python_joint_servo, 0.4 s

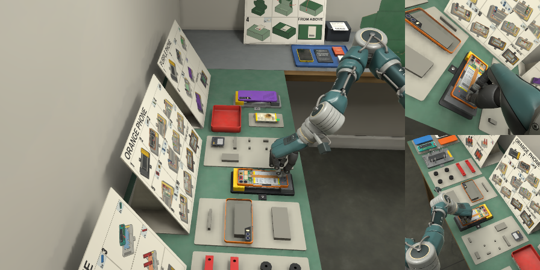R joints 117 49 -119 133 59 -61 79, 455 -80 42, 0 -1 -100, 97 24 0, 0, tips 14 41 125, 17 51 126, 6 43 72, -10 41 64, -21 40 57. Torso joints 558. Base. Camera 378 825 833, 27 -76 -59, -94 -33 -2
arm.servo_j([2.033, 0.863, -2.073, 2.320, 1.031, -1.068, 1.384])
arm.gripper.move(0.000)
arm.move_thumb(0.014, 0.041, 0.125)
arm.move_index(0.017, 0.051, 0.126)
arm.move_middle(0.006, 0.043, 0.072)
arm.move_ring(-0.010, 0.041, 0.064)
arm.move_little(-0.021, 0.040, 0.057)
torso.move(0.558)
base.move(0.000, 0.000, 0.000)

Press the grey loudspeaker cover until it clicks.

arm.servo_j([2.000, 0.859, -2.086, 2.313, 0.988, -1.060, 1.401])
arm.move_thumb(0.015, 0.049, 0.122)
arm.move_index(0.019, 0.044, 0.123)
arm.move_middle(0.006, 0.043, 0.067)
arm.move_ring(-0.010, 0.041, 0.060)
arm.move_little(-0.021, 0.041, 0.054)
torso.move(0.557)
